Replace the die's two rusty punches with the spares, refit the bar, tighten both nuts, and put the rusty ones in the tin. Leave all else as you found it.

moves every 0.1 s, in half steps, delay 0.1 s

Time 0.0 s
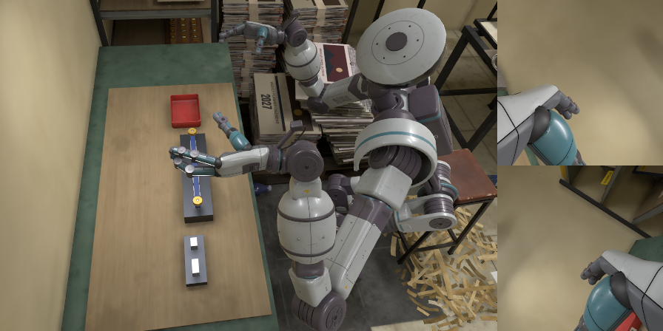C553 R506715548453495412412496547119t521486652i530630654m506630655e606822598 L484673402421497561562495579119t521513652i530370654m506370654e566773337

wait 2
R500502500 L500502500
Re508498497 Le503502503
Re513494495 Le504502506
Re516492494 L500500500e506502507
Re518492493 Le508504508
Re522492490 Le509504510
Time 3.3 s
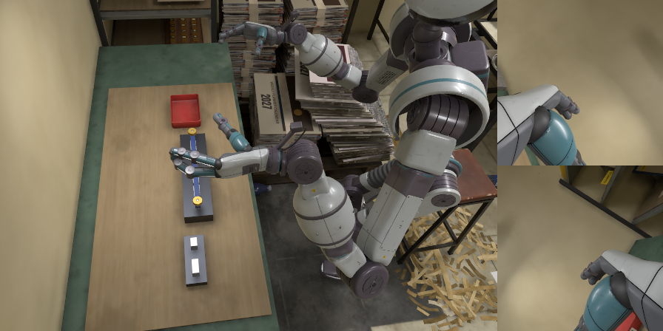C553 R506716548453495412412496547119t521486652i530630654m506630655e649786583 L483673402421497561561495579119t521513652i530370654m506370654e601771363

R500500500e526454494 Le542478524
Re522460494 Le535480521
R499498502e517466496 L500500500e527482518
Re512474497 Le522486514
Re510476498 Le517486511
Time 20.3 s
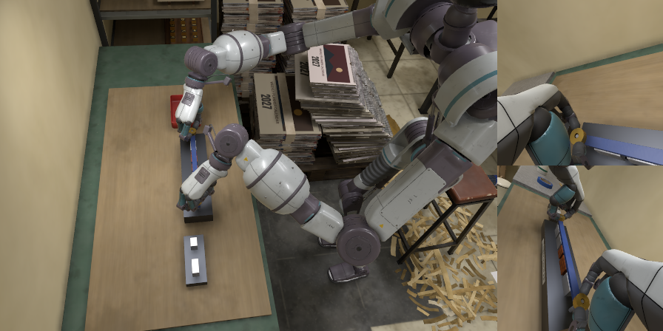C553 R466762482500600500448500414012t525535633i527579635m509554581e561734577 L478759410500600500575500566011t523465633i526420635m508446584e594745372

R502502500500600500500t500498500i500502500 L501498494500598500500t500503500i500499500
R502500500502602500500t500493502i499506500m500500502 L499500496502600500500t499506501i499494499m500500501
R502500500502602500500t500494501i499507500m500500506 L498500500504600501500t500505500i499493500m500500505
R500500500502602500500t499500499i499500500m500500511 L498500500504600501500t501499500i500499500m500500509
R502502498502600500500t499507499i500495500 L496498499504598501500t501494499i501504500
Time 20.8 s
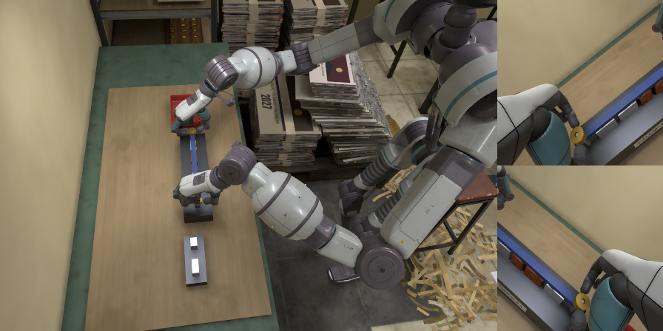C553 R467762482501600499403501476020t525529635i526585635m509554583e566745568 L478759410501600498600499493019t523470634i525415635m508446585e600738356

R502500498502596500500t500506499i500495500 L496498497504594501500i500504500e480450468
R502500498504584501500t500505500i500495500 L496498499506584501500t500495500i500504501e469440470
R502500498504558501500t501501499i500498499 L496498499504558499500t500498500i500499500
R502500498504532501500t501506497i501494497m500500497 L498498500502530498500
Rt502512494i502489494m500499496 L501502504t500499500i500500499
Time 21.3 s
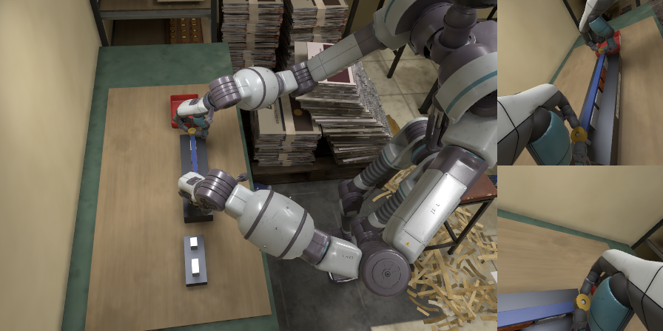C553 R467762482500600499413500549012t524534634i526579635m509554592e565751546 L477759410499600499568500427012t524464633i525417636m508446593e595725348

R500498502502490500500t502515494i503487494 L501500504502488500500t500499498i501506498m500500499
R500498502502452500500m500500496 L501500504500454500500t501493497i502513496m500500496e525552527
R498498502500420500500t501516494i502486494m500500496 L502500502500422500500t502486494i503517493e537578544
R498500502500404500500i502485494m500500496 L504500503500406500500t502486494m500500496
R498500502498402500500m500500496 L502498502498400500500t503485494i503514494m500500496
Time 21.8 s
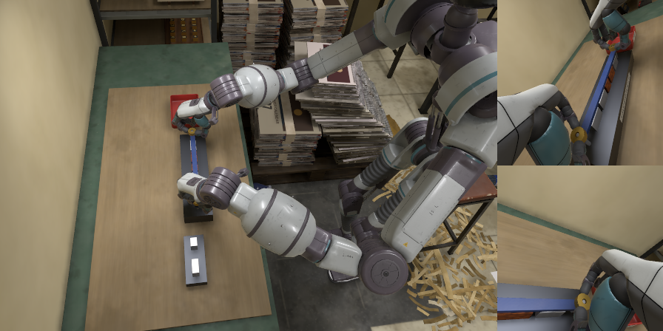C553 R467762482500600501404500526009t524536633i527578634m509553586e566749554 L477759410500600501584500446009t523463632i526421634m509446590e598733352

R498500502498400500500 L502498502498398502500m500500496
R498500502496396499500m500500496 L502498502498398502500i502514494m500500496
R498500502496396499500 L499498504496398501500m500500496
R498500502498400500500 L499498504496400499500
R498500500498406500500t501512495i501488494m500501499 L498498502496404499500t502488495i502511495m500500498
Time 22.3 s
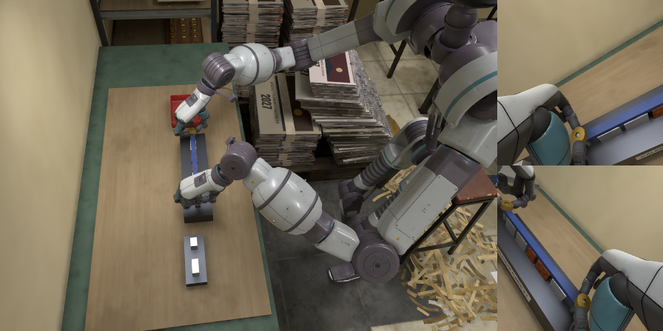C553 R467762482499600501420500441009t524536633i527578635m509553581e565740574 L478759410500600501595500532009t524463633i526422634m509446584e599745366

R498500500496432497500t500505498i501495498m500501500 L498498502496430499500t501495498i501504498m500500501
R501502496496464497500t499500500i501499499m500500501 L498498502496464499500t501500500i500499500m500500502
R505502497498518498500t499499500i501499499e514530480 L498498500498518500500t501500500
R505502497500566498500t499499500i501500499e537554476 L498498498498566500500t502501500i500499500
R506502499500594498500t500498500 L499498494500594500500t501501500i500499500
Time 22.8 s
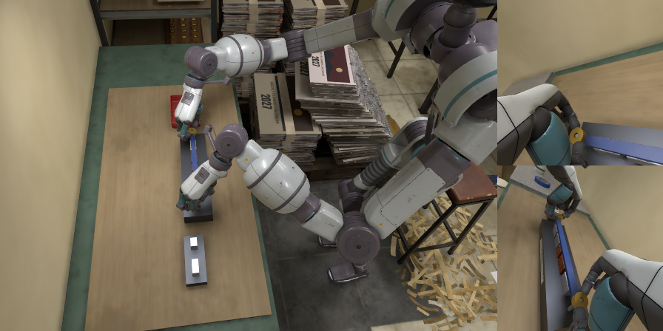C553 R466762482499600499450499413011t524535633i527579636m509554581e561735574 L478759411500600501573500568011t523464633i526420635m509446584e593748378

R504498499500602500500t501496500i500502500 L499496494502602500500t500503501i500498500
R502500500500604500500t501494500i499506500m500500503 L498498498504604501500t499505501i499496499e530458414
R500500500502604500500i498507500m500500507 L496498499504602501500t499504499i499496499
R500500500502602500500t500503500i499498500m500501511 L494498497504600501500t500497499i499499500m500500509
R502502498502600500500 L496500497504598501500t501495500i500499501
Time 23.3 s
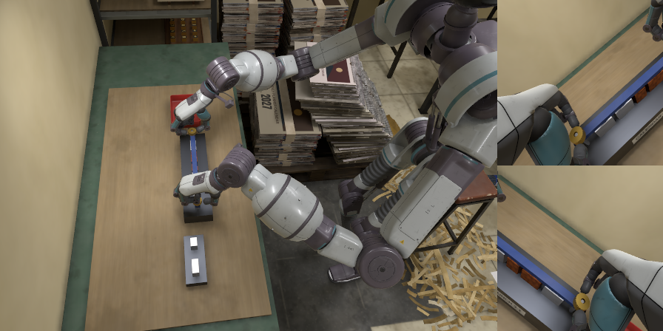C553 R467762482501600499401501483019t524529633i526585635m509553584e568748563 L478759410501600498599499486018t523469633i526416634m509446584e600739357

R504502499502598500500t500506500 L496498497504596501500i500499501
R504500499504576501500t500499500i500495500 L496496499504574501500t501497500e470458484
R502500498504546499500t501503499i500498499 L496496499504544501500t500498500
R502500500504520499500t501508497i501494497m500500497 L498500502504518499500
R502500500502504500500t502514495i502490494m500499496 L499500506502502498500t500499500
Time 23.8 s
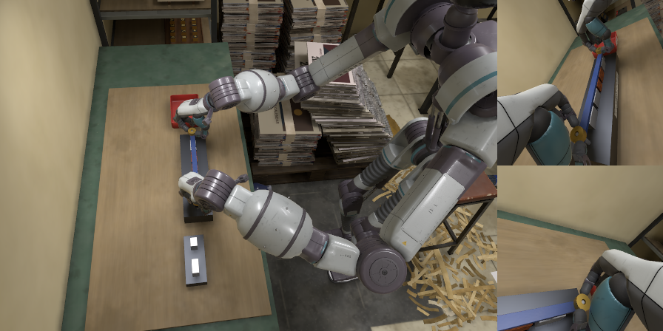C553 R467762482500600499414501551013t524532633i526578635m509554592e567753542 L477759410499600499566500425013t524464633i525414635m509446593e595729351

R500500500502470500500t502515494i503487494 L499500504500470500500t500501499i500503499m500500499e514534521
R498498500502432500500t502515494i503485493m500500496 L500500502500432500500t501495497i501508497m500500497e532564535
R498498502500408500500t502515494m500500496 L502502502500408500500t501489495i502513495m500501496
R498500502498400500500i502485493m500500496 L502498502498402500500t502485494i502513495m500500496
R496500499498398500500t501515494m500500496e500466598 L500496500498400502500m500500496e509544549
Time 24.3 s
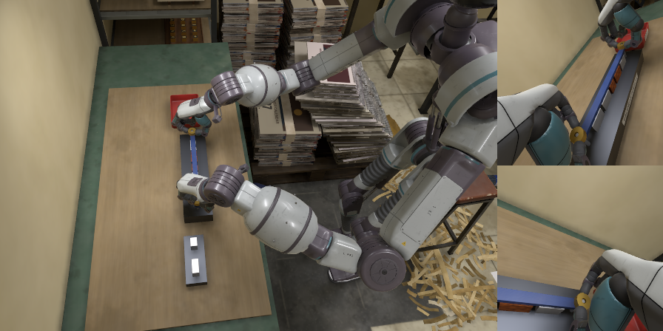C553 R467762482500600501401500517009t525536633i527578635m509554587e568751553 L477759410501600501589500455010t524463632i526420633m509446590e600738356

R496500499498396500500 L500496502498396502500t502485495i502512496m500500496
R498500500496394499500m500500496 L500496502496392501500t502485494m500500496
R498500500496394497500 L498498502496394499500i502512495m500500496
R498500500496398497500t501513495i503486494m500501497 L496498499496398499500t502487494i502511495
R498500498498424500500t500506498i501493498m500501500 L498498500496422499500t501494498i501505498m500501500e456508571
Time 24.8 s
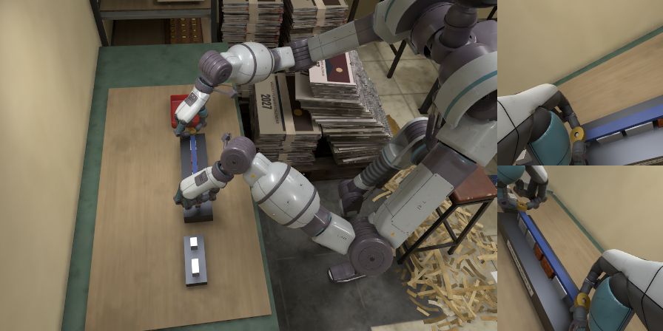C553 R467762482499600501428501431009t525537633i526578635m509554581e564740573 L478759410500600502590500544009t523463633i526421634m509446584e598749373

R499500496498456500500t499500500i500499500m500500502 L498496498496454499500t500499500i500499500m500500502
R503502496498506498500t499499500i500500499 L499498496498506500500t501500500
R505502497498556498500t499499500i500500499 L499498496498556500500t501500500i500498500
R504502499500586498500t500499499i500501499 L499500494498586500500t501500500m500500501
R504500499500596498500t501498500i500502500e532546471 L499498496500596500500t500501500i499498500e537472409
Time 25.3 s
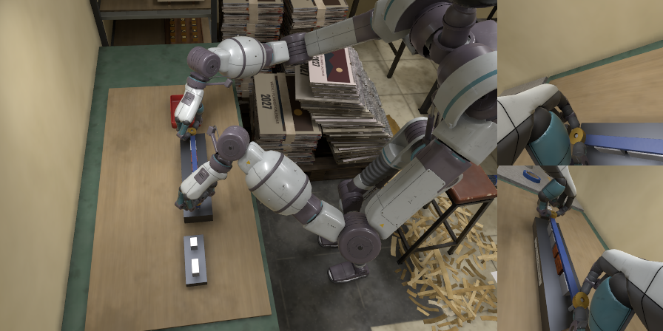C553 R466762482500600500435500424011t524535633i526580635m509554582e564739574 L478759410500600500585500553012t523465634i526419634m509446585e597749374

R502500498500600500500t501494501i500506499m500500502 L499498496502600500500t500503501i499496500
R500502500500604500500t500494501i499506500m500500506 L496498497504602501500t500503500
R500500500502606500500t499501500i500499500m500500510 L496500497504604501500t501498500i500500501m500500507
R502500500502604500500t499506500 L496498497504602501500t501494499i501504501
R502498498504600501500t499506499 L496498497504598501500t501495500
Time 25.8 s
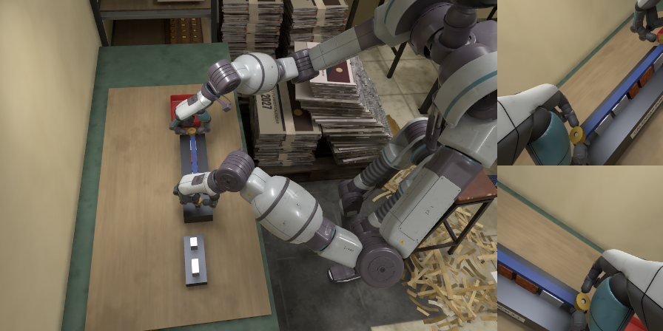C553 R467762482501600498400501495019t525529634i525585635m509554588e568749561 L477759410500600498597499474016t523467634i525415634m509446587e601740358

R502500500504584501500t500501499i501495500 L498498500506582499500i500505500
R502500498504554501500t501498499i500498500 L496498501504552499500t500501499i500502499
R502500500504528499500t501502499i500498499m500500499 L497500504502526498500t501494496i502510495m500500497
Rt501508497i501494497m500500497 L501498504502510500500t501488494i503515493m500501496
Rt501516495i502487494m500499496 Lt501485493i503516492
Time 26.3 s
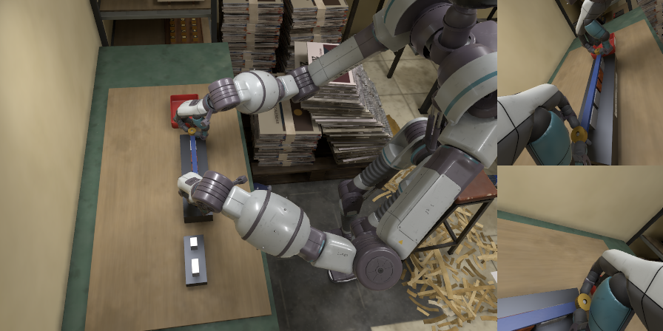C553 R467762482500600499415500553013t524533633i526579635m509554592e567752542 L476759410500600500565500424012t525464633i526418636m509446592e595732355

Rt501516494i502487494m500500496 Lt501485494i503517492m500500496
Rt502516494i503486494m500500496 Lm500500496
Rm500500496 Lm500500496
R502498502500496500500m500500496 L505498505498498500500m500500496
R500500502498464500500i502485493m500500496e504494545 L505498505498466498500m500500496e518536524
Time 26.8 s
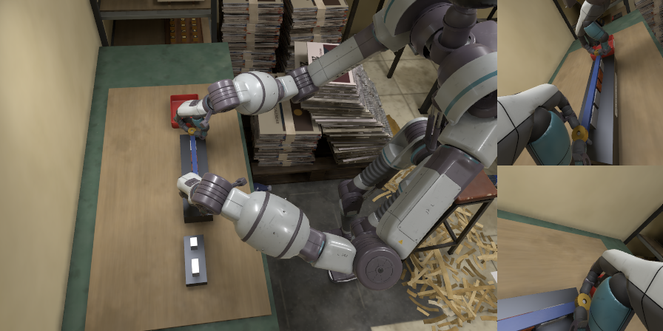C553 R468762482500600500416500554009t525536633i527578634m509554586e566752542 L476759410499600501565501424009t525462633i526419636m509446585e595732355

R498500502498426500500m500500496 L505498505498428498500e533558533
R497500504498404500500 L507498507498406500500m500499497
R498500502498398500500m500501497 L503498507498398502500
R498500502498394500500 L503498507498396502500
R498500502498394500500 L501498506498394502500m500499498
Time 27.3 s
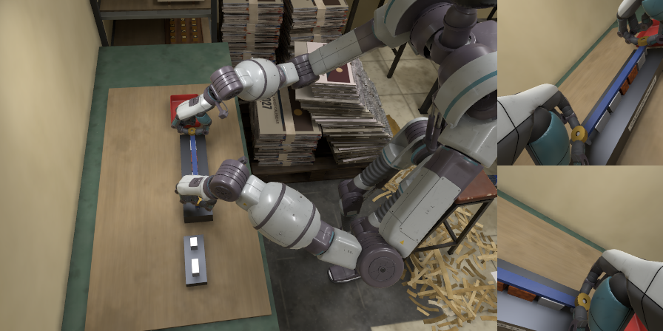C553 R467762482500600501400500496009t525536633i526577634m509554581e568749560 L477759409501600501597500474008t522462633i526422634m509446580e601743361

R498500502496396499500 L501496506496394501500
R498500500496398499500 L499496506496398501500
R496500499496404499500t500513495i502488494m500501499 L497496506496404501500t504487495i502510495
R498500498496428499500t500505498i501494498 L497496504496428499500t502494498i501504498
R501502496496458497500t499500500i500499499m500499500 L497496504496458499500t501500500i500499500
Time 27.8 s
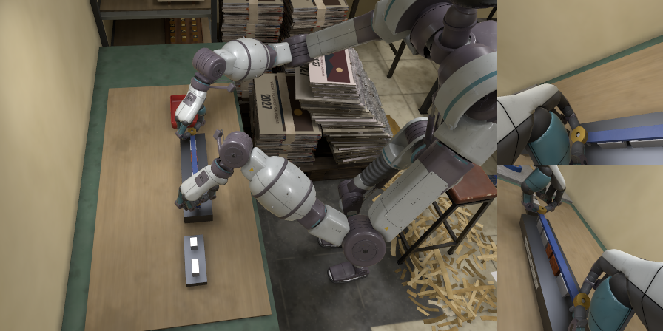C553 R466762482499600501442500419010t526536633i526578635m509555579e562737574 L478759409500600502580499560009t521463633i526423634m509445578e596752381

R505502495498512498500t499499500i500499499m500499501e514524480 L496496501496512499500
R507502497500562498500i500499499e537552474 L496496499498562500500t502501500i500499500
R506502499500594498500t499499499i500500499 L499498496500592500500
R502502500500604500500t500497500i500501499 L499498494502602500500t501502500i500498500
R502502500500606500500t500494501i499506499m500500503 L496498497502604502500t500505500i499495500m500501503
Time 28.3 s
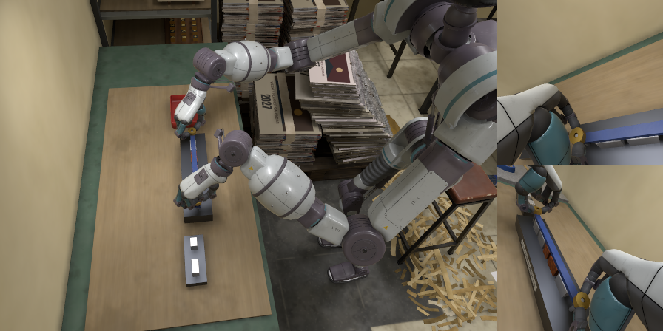C553 R467762482501600500426500433012t525535633i526580635m509555579e566743570 L478759410501600500591500542012t522465633i526420635m509445578e598751376

R502500500502606500500t500494501i499507500m500500507 L496498499504604503500t501506500i499495500m500501508
R502500500502606500500t500502500i500499501m500500513 L498500500504604501500t502497500i499499500m500501514
R502500500502604500500t499505500i500496501 L497498495504602501500t502495500i500499500
R502500500504600501500 L496498497504600501500t501495500
R502498498504576501500t500504500i501495500 L496498499504574501500t501497500
